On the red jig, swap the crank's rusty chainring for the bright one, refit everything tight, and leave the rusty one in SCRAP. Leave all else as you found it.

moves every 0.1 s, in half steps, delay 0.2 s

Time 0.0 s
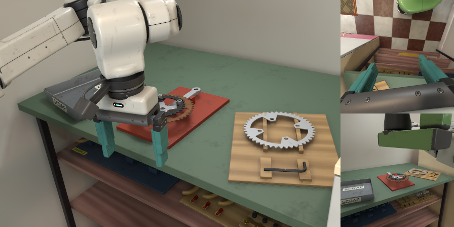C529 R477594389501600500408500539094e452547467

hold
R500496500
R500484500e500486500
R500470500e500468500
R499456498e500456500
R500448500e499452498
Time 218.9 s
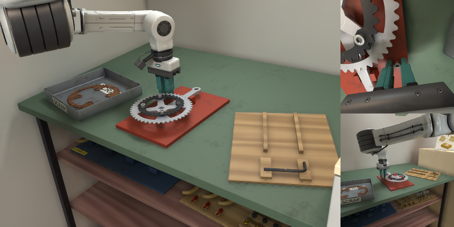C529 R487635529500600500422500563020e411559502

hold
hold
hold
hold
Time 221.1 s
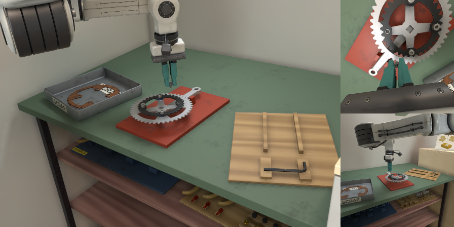C529 R492618514500600500402500479011e410552503

R514500456500460500500
R514500456500462500500
R513498459500464500500e513506502
R509498468500470500500
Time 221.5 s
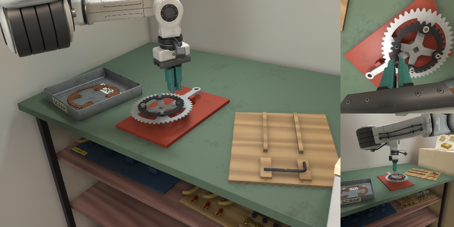C529 R495618504500600500413500452011e412555503

R506500477500480500500
R505500488500490500500
hold
hold
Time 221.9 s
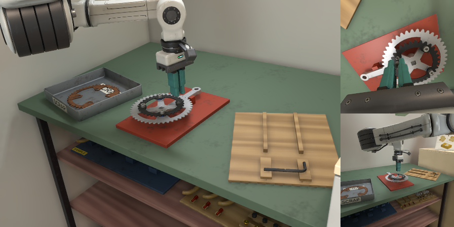C529 R497618498500600500423500436011e414557503

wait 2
R500514500
R500526500
R500524500
R500516500
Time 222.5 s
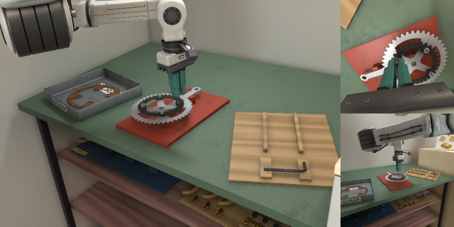C529 R497618498500600500423500436011e415558503

R500512500
R499508498
R499504498
hold
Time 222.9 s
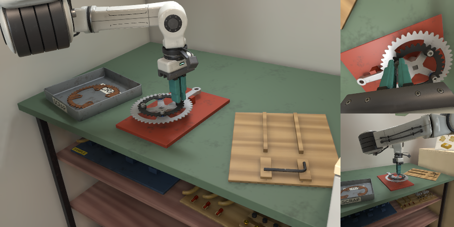C529 R497623498500600500423500436011e415560502

hold
R500500500500544500500e501486504
R500500500500590500500
R500502500500610500500e500470508
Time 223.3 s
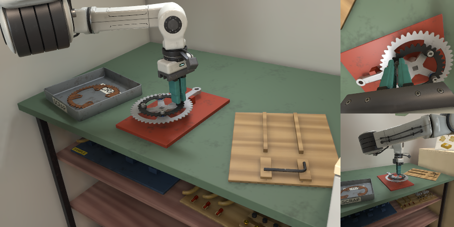C529 R497624498500600500421500438011e415560502

R500502500500604500510
R500500500500568500506
hold
R500500500500504500500
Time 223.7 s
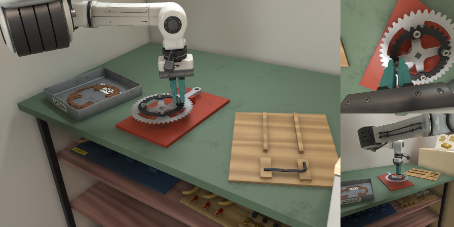C529 R497624498500600500400500507011e415555504

hold
hold
R498500499
R492502500
R485504498
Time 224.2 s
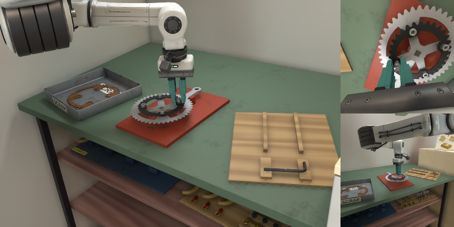C529 R497624498500600500401500512017e415555504

R488502487
R490502474
R503502476
R519500492
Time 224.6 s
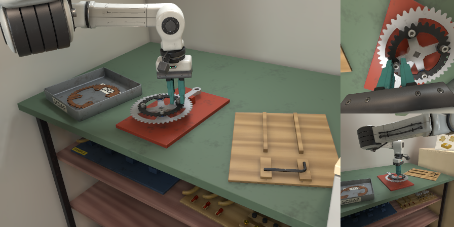C529 R496624498501600500401501512018e414555503

R524500524e523496508
R514500548e510490505
R496498543e492488500
R480498516e476494495
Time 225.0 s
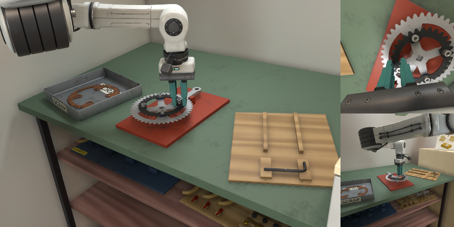C529 R498624496499600500401499511018e417556504

R477498478
R488498451
R502500456
R520500482
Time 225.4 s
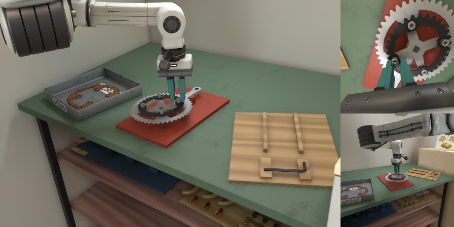C529 R496624500501600500401501511018e414554504

R523500522
R512500549
R496498545
R480498516
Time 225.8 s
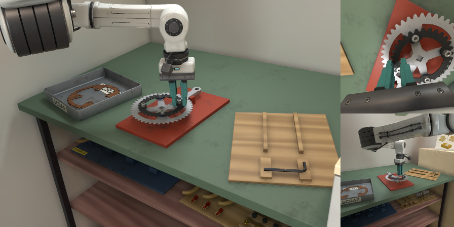C529 R498624496499600500401499511018e417555504

R477500478e477496494
R487500450e489498497
R502500456e509504502
R520500482e525502507
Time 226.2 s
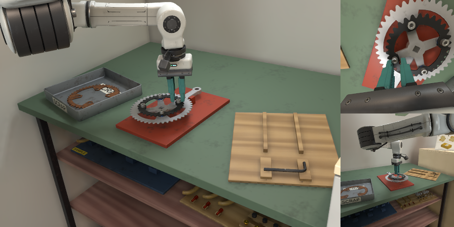C529 R496624500501600500401501511018e414555503

R523500522
R512500549
R496498545
R480498518
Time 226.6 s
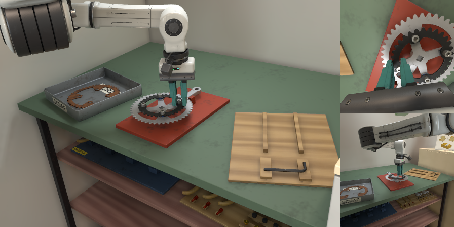C529 R498624496499600500401499511018e417555504

R477498478
R487500450
R501502454
R519500480e529498508
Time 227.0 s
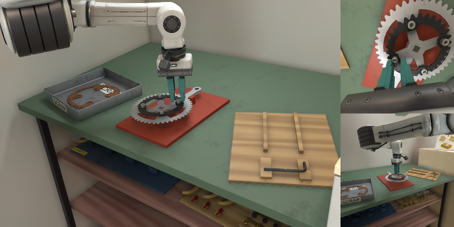C529 R496624500501600500401501511018e414555503

R523500522e528492509
R513500550
R496498545
R478498517
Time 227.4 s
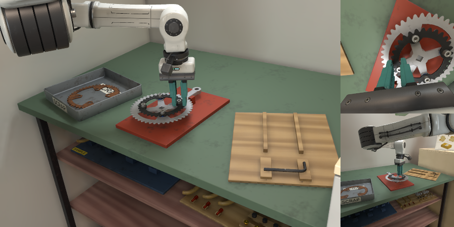C529 R498624496499600500401499511018e417555504

R474500476
R483500451
R504500455
R522500481
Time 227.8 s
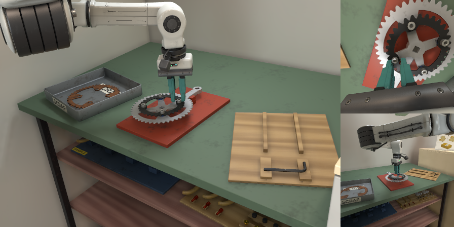C529 R496624500501600500401501511018e414555503

R523500522
R516500547e512492505
R498500544e492490500
R478500519e476494495
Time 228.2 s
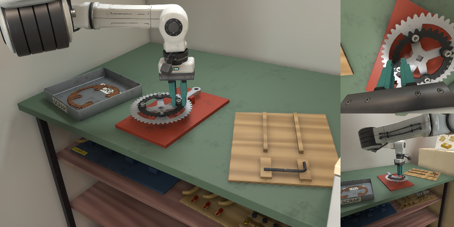C529 R498624496499600500401499511018e417556504

R475498478e475500493
R485498450e486504496
R503500453e509504502
R522500481
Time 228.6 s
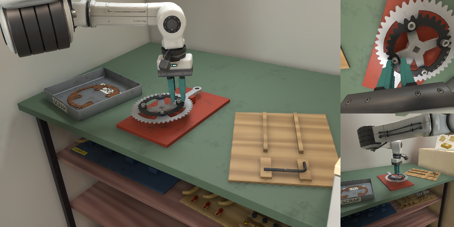C529 R497624501501600500401501511019e414555503

R525500522
R517500549
R496500545
R479500521
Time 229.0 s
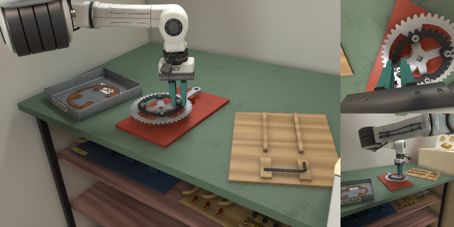C529 R497624495499600500401499511018e417555504

R477498492
R485500477
R495502476
R508500485
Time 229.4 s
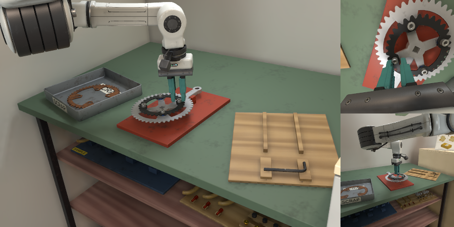C529 R497624501501600500401501511019e414555503

hold
hold
hold
R502478499500506500493e504480505
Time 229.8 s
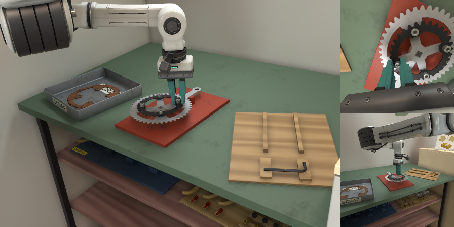C529 R497624498500600500401500511017e415556504

R502456499501514502500e507466508
R505442494501524504500e513468509
R510440485501532504500e521486506
R525458465504536505500e538496510
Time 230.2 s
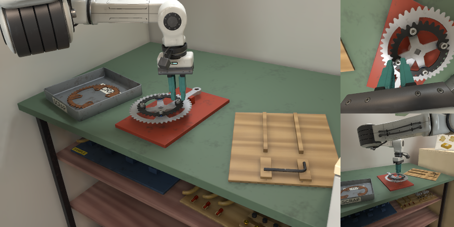C529 R497620498499600500401499516016e416552504

R541480446504538505500e560496514
R552494437506538505500e577492515
R554498434505538503500e583492511
R553500432505538503500
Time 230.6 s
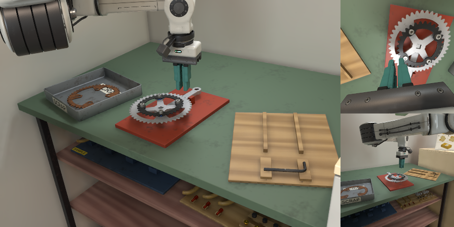C529 R501611493497600503407496537010e423550507

R553500430505538503500
R555500432505538503500e595490497
R555498432505538503500e598474494
R555498432505538503500e600476487
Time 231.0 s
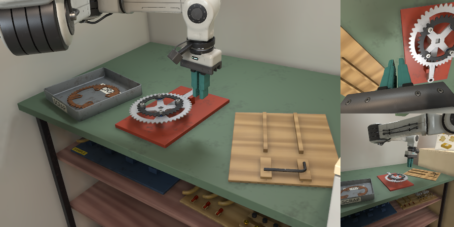C529 R513611477496600508423491564010e442549508

R555500432505538503500
R555500432507538504500
R553500432507538502500
R555498432505538503500e590494465
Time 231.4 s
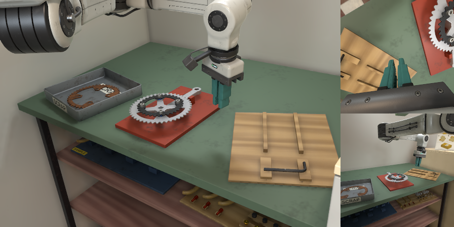C529 R525611463496599513444487582010e463545505

R556498434505538503500e590488459
R555498432505538503500e588486453
R555500432505538503500
R555498432505538503500
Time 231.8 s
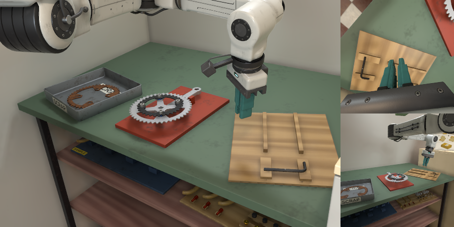C529 R537611448498598519470482594010e483543498

R555500432505538503500
R554498434505538503500
R550498437505536503500e564490440
R541498448504528501500e547490453
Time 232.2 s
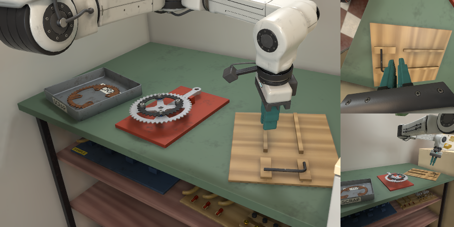C529 R549611434501597523497477597010e499542487

R529498464502520501500e532494466
R513500481
R505502494
R500498500
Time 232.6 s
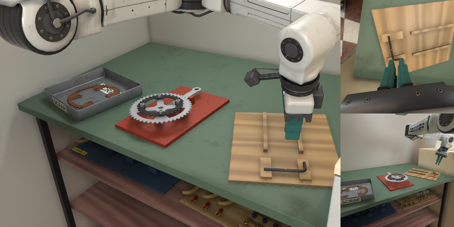C529 R557611423505597525518475595010e510541476

hold
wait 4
R498498501
hold
hold
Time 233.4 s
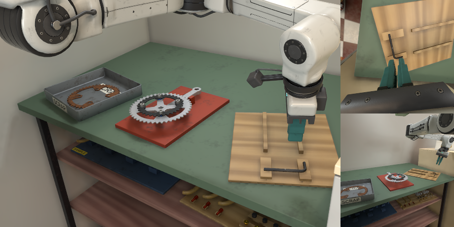C529 R558611422505597525519475595010e510541476

hold
R496518499508500498500
R490540501515500495500
R484562501522502496500
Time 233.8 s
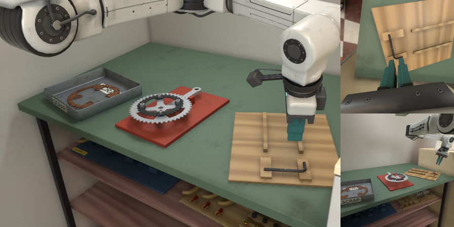C529 R558611422505597525519474595010e510541476

R482572503527500494500e527522463
R484572503527500494500
R488564503524500495500
R496550507514500498500
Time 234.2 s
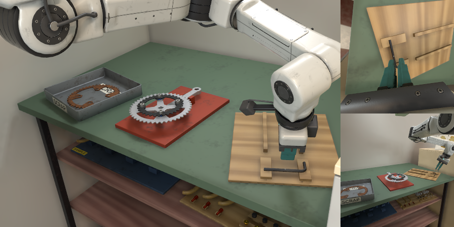C529 R555624422509591541518458589010e514545470

R505536511
R510524512
R509518510
R506510505
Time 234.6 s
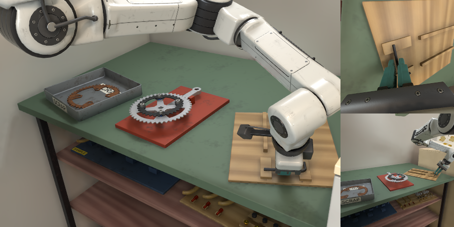C529 R554634424510587549517450585010e517551465

hold
hold
R500500500500500500490
hold
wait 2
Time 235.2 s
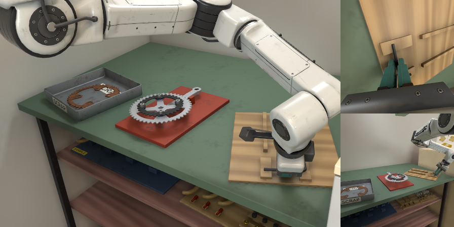C529 R555636425510587549517450585010e517552465

hold
hold
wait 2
R500486500498498501500
R500470500494496500500
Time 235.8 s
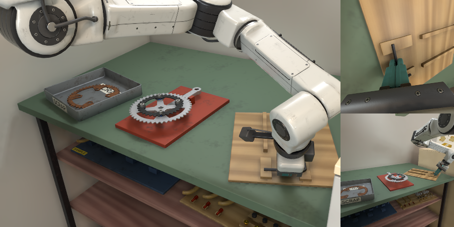C529 R555636425510587549517450585005e517552465

R499450498485488500500e488470524
R496438495480482502500e482470532
R498428492476478503500e476476538
R496426493471476502500e472480539
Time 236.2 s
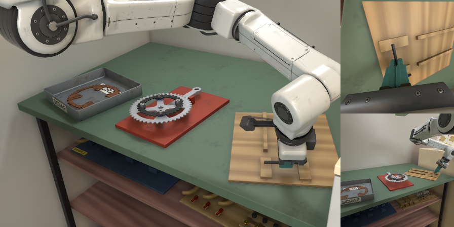C529 R555629425507590543512456589005e515549468

R492428500471474500500e464484546
R484442509472474498500
R468466526472476491500
R454486541473478485500
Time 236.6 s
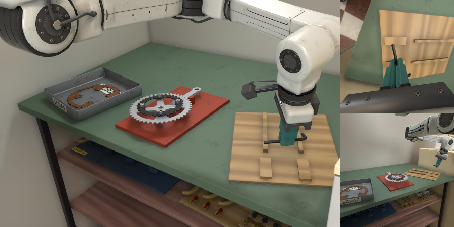C529 R554614424500597525496476597005e509545477

R446496549474478483500
R444500550475478485500e382528572
R446500551475478485500e371530565
R447500553474476483500e361534553
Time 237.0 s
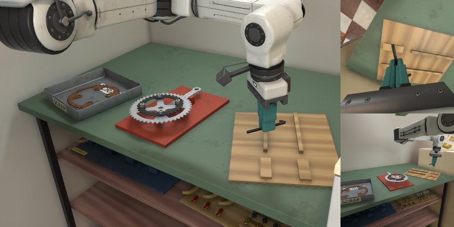C529 R546611432507599508480493598005e491549492

R447498553474476483500e354540541
R447498553474478483500e349544526
R447498553474478483500e343544513
R445498554475478485500
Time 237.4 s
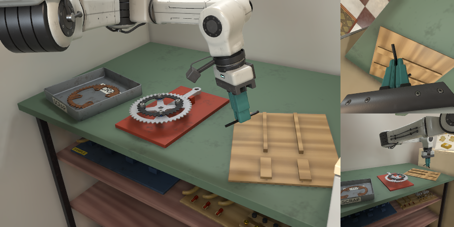C529 R533611444521597490463518591005e462556504

R445496554475478485500
R447496555474478483500
R447496555474478483500
R447496555474476483500
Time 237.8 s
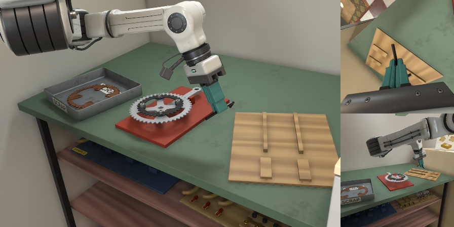C529 R523610454533592478454537581005e429565504

R447496555474476483500e384542432
R448496557474478483500e398538428
R448496557475478485500
R448494557475478485500
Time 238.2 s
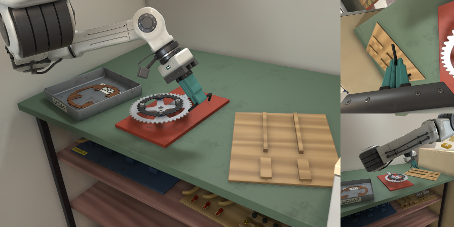C529 R510609468551579467447559561005e401576491

R446494558474478483500
R448496557474478483500
R453502551476478482500
R462510542478478483500
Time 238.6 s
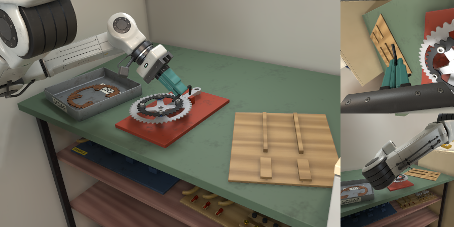C529 R500608479564567463447574542005e386584475

R480520525485482486500e491534446
R495526510493488490500
R501518502498494494500
R502506499499498498500
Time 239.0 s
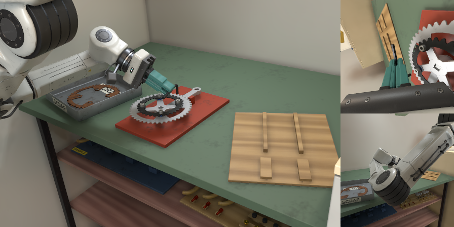C529 R493610487577553464452585522005e381593461

hold
R500500500
hold
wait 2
R499506498
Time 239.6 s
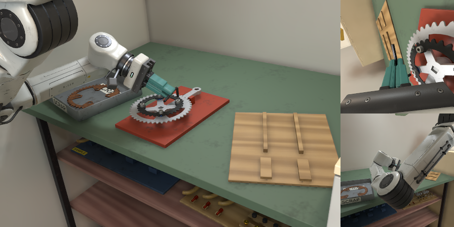C529 R493613488580550466454586520005e381595458

R499512498498498501500
R499512498
R498510501
R500508500
R500508500
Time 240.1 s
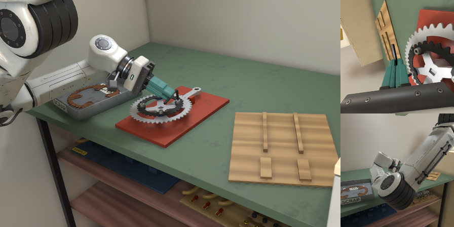C529 R493615488580550466453587519005e381596457

hold
hold
hold
R494498502500516500500
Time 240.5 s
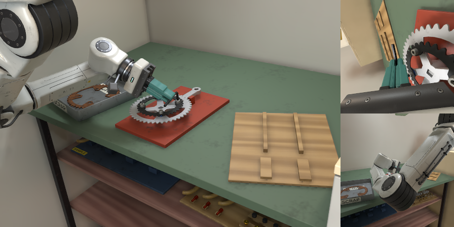C529 R493616488580550466454587519005e381597456

R488498503500532500500
R487498506500538500500
R488500508502538499500
R486500508502538499500
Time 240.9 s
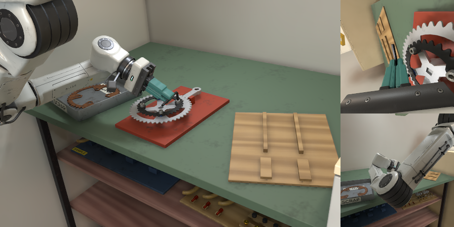C529 R491616488575550457456587523005e383595461

R486500510502540499500e531468562
R488500510501540502500e535466563
R489500512501540502500e540468559
R489500512502540499500e544470556
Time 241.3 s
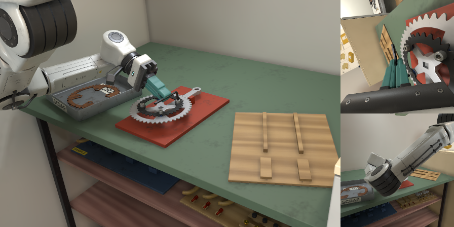C529 R489616490561550438465587535005e389590473

R491500511502538499500e544470550
R494500508502524499500
hold
R499500502502504499500
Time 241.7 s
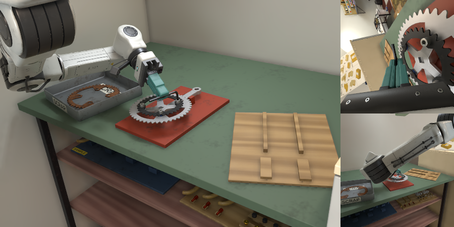C529 R487616492544550425474587542005e398584484

hold
hold
R501500498500490500500
R505500494500482500500
